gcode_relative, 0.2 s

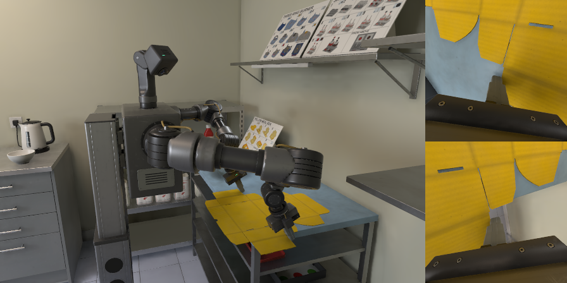R 527 -230 859, 43 1 -90, 90 2 43, 0. L 516 215 865, 42 1 -91, -91 -2 -42, 0. Base. Camera -37 -1055 1479, 29 92 -25, 95 -30 -1

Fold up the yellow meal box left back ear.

T1 G91 G1 X-12.2 Y-1.7 Z0.2 A-0.1 B0.3 C-1.1 S0.2
T2 G91 G1 X-2.8 Y-1.7 Z0.0 A0.1 B-0.2 C-1.2 S0.0
